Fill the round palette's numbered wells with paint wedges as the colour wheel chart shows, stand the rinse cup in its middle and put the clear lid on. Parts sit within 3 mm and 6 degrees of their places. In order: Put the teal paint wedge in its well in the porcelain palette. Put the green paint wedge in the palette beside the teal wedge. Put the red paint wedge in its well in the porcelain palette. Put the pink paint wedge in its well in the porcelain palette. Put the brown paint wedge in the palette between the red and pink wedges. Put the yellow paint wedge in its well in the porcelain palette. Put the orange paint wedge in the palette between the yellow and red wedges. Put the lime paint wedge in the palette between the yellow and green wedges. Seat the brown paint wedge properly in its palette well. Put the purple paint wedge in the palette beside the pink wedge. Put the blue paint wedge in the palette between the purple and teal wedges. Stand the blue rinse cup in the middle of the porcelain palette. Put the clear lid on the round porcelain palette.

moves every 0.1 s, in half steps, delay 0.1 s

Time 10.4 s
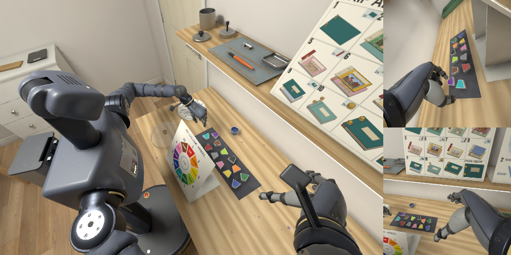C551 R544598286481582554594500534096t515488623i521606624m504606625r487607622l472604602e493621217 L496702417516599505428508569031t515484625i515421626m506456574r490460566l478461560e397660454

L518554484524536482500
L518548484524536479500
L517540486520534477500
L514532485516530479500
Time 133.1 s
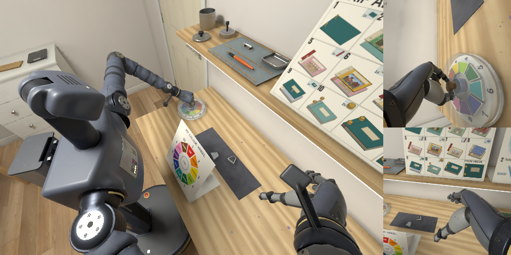C551 R544598286481582554594500534096t515488623i521606624m504606625r487607622l472604602e492620216 L480712477525586545412500548016t514476624i515434625m507455563r490457555l478458551e392614462

L499470498t501519500i500479500m500501506l500501503
L490448495t501524500i500475500m499500506r500502507l501502506
L477430488t501519501i500479500m499500506r500500504l501501504
L456420477t500513500i500487500r500500504l500500503
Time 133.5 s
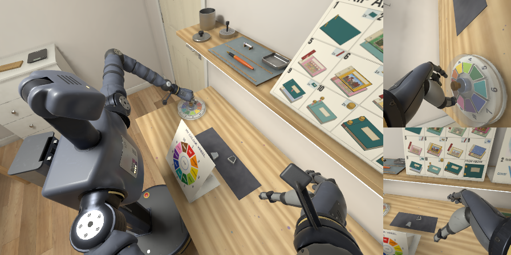C551 R544598286481582554594500534096t515488623i521606624m504606625r487607622l472604602e492620216 L478704476525585546412500548052t515499624i515408626m506456570r490459562l478461556e389604460

L436422465i500495499m500501503l500500502
L417438458r500500502
L409458455t500501500m500500501
L415480457i500496499r500501501l501500501
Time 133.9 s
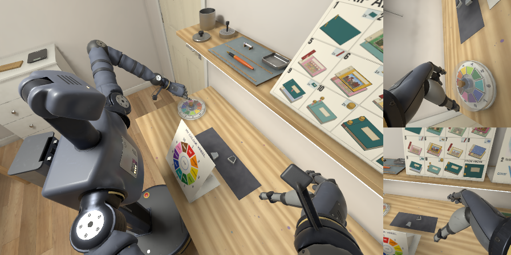C551 R544598286481582554594500534096t515488623i521606624m504606625r487607622l472604602e492620216 L464689468525585546412500548063t515508624i515403626m506457574r490459565l478461559e372592449

L426496463r500501501
L448502473
L470502483
L486502493
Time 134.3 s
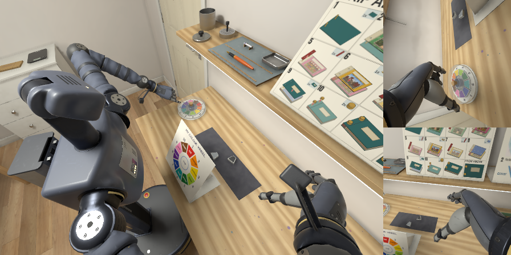C551 R544598286481582554594500534096t515488623i521606624m504606625r487607622l472604602e492620216 L450687461525585546412500548066t515508624i515398625m506456574r490460566l479461559e360591441

hold
L500500500
hold
hold
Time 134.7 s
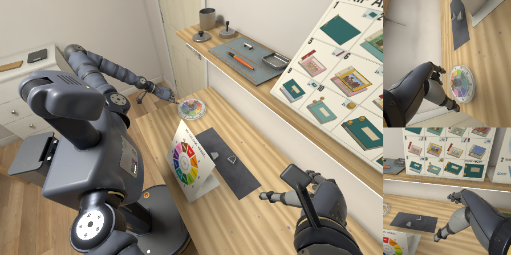C551 R544598286481582554594500534096t515488623i521606624m504606625r487607622l472604602e492620216 L449688460525585546412500548066t515508624i515398625m506456574r490460566l479461559e360591441

hold
hold
hold
hold
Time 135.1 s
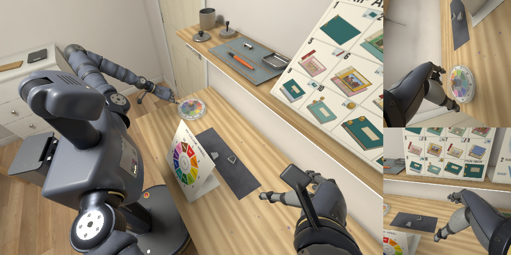C551 R544598286481582554594500534096t515488623i521606624m504606625r487607622l472604602e492620216 L449688460525586546412500548066t515508624i515398625m506456574r490460566l479461559e360591441

hold
hold
hold
hold
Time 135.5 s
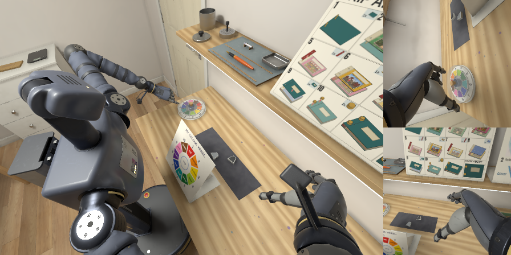C551 R544598286481582554594500534096t515488623i521606624m504606625r487607622l472604602e492620216 L449688460525586546412500548066t515508624i515398625m506456574r490460566l479461559e360591441

done
